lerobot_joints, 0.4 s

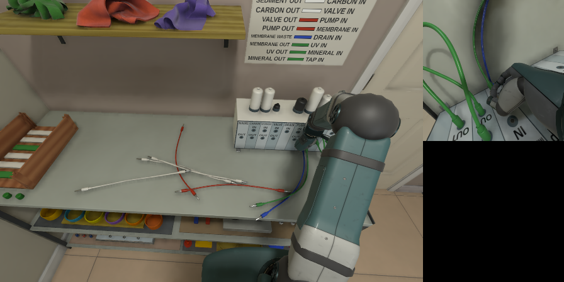R joints 22 41 94 26 -133, 616 -263 879, 43 -65 -62, -7 66 -74, 0, tips 18 42 105, 19 53 106, 6 44 65. Torso joints 609. Base. Head 2 48. Camera 19 176 1559, 67 2 -74, 4 -100 0
{"j1.pos": 22.1, "j2.pos": 41.1, "j3.pos": 94.2, "j4.pos": 25.8, "j5.pos": -132.8, "grip.pos": 0, "thumb_x.pos": 18.1, "thumb_y.pos": 42.5, "thumb_z.pos": 104.6, "index_x.pos": 19.2, "index_y.pos": 53.2, "index_z.pos": 105.5, "middle_x.pos": 6.2, "middle_y.pos": 44.4, "middle_z.pos": 64.7, "t1.pos": 608.8, "forward.pos": 0.0, "left.pos": 0.0, "turn_left.pos": 0.0, "pan.pos": 2.0, "tilt.pos": 48.0}

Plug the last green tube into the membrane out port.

{"j1.pos": 21.9, "j2.pos": 42.3, "j3.pos": 91.0, "j4.pos": 30.7, "j5.pos": -128.3, "grip.pos": 0, "thumb_x.pos": 19.4, "thumb_y.pos": 55.2, "thumb_z.pos": 98.0, "index_x.pos": 21.1, "index_y.pos": 41.4, "index_z.pos": 100.1, "middle_x.pos": 6.2, "middle_y.pos": 43.1, "middle_z.pos": 70.2, "t1.pos": 608.9, "forward.pos": 0.0, "left.pos": 0.0, "turn_left.pos": 0.0, "pan.pos": 2.0, "tilt.pos": 48.0}
